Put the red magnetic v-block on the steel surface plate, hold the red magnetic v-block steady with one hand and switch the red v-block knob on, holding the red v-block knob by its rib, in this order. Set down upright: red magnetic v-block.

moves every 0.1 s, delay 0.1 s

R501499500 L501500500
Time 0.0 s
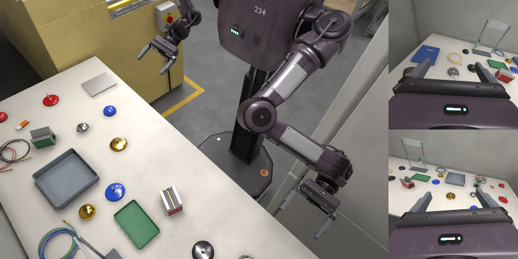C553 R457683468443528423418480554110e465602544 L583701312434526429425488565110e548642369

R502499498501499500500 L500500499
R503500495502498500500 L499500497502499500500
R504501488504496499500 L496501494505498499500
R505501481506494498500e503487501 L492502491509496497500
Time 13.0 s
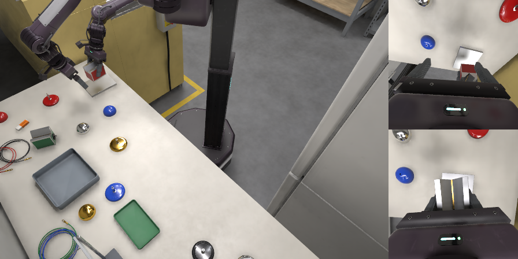C553 R374732514473591468423500564060e451657585 L368714480519595523423500564110e411605492

hold
hold
hold
hold
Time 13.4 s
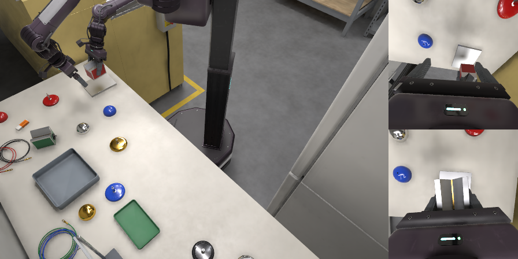C553 R374732514473591468423500564060e452657585 L368714480519595523423500564110e411605492

hold
hold
hold
hold
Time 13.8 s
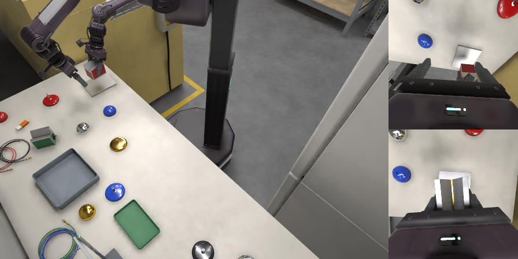C553 R374732514473591468424500565060e452657585 L368715481519595523423500564110e411606492

R503492501
R501496500
R499501500
R499508499
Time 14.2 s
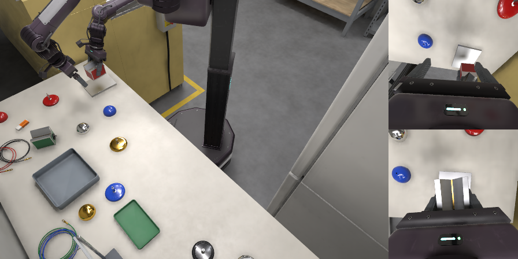C553 R373733514473591468423500564060e451657585 L368714481519595523423500564110e411605492

R499513499
R501517500
R503516501
R504510501
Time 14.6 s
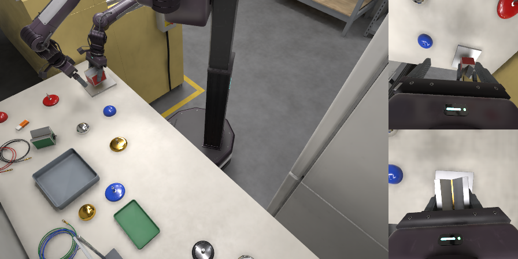C553 R372743513473591468424500564060e451657580 L368715481519595523423500564110e411606492

R503508501500500500516
R501502501
hold
hold
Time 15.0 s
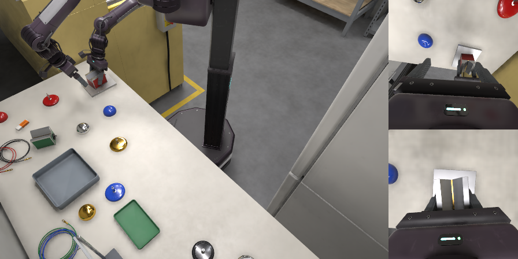C553 R372746512473591468423500564073e450656575 L369714481519595523423500564110e411606492

hold
hold
hold
hold
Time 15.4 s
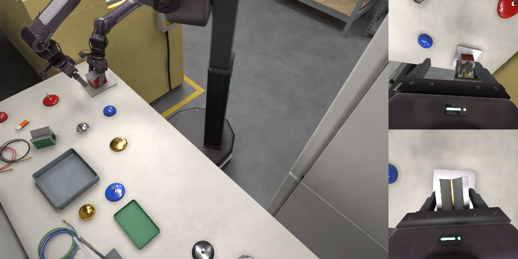C553 R372747513473591468424500564076e450656575 L368715481519595523423500564110e411606492

hold
hold
hold
R505498504
R509496509
